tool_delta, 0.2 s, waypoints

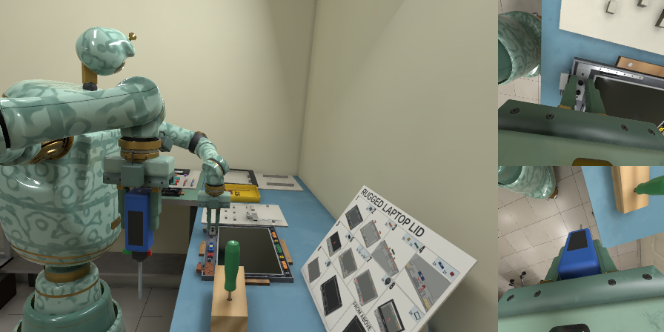R -180 241 570, 0 100 0, 100 0 -4, 42. L -94 463 1108, 0 100 1, 100 0 7, 15. Base. Camera 488, 2 21 98, 100 -7 0

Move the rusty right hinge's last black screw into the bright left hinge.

R500500499500500500490 L500500498500500500503 B500500500
